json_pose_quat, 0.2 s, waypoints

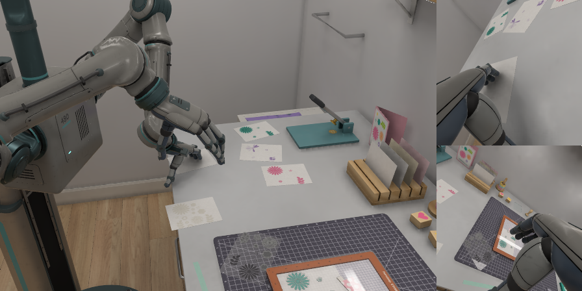R 493 -181 1070, 0 0 -100, 98 22 0, 93, tips 15 -10 122, 21 103 119, 4 105 123, -13 105 119, -28 101 98. L 363 143 776, -4 -4 -100, -30 -95 5, 93, tips 15 37 105, 21 -131 99, 4 -131 103, -12 -132 100, -32 -124 77. Camera 700 -842 1508, -19 83 -52, 98 21 -2
{"right": {"position": [0.493, -0.181, 1.070], "rotation": [0.002, -0.624, -0.781, 0.001], "gripper": 0.093, "thumb": [0.015, -0.010, 0.122], "index": [0.021, 0.103, 0.119], "middle": [0.004, 0.105, 0.123], "ring": [-0.013, 0.105, 0.119], "little": [-0.028, 0.101, 0.098]}, "left": {"position": [0.363, 0.143, 0.776], "rotation": [0.023, 0.988, -0.154, -0.014], "gripper": 0.093, "thumb": [0.015, 0.037, 0.105], "index": [0.021, -0.131, 0.099], "middle": [0.004, -0.131, 0.103], "ring": [-0.012, -0.132, 0.100], "little": [-0.032, -0.124, 0.077]}}

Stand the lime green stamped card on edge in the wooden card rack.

{"right": {"position": [0.493, -0.181, 1.071]}, "left": {"position": [0.343, 0.160, 0.772], "rotation": [0.011, 0.994, -0.106, -0.009], "index": [0.021, -0.130, 0.099], "middle": [0.003, -0.130, 0.104]}}
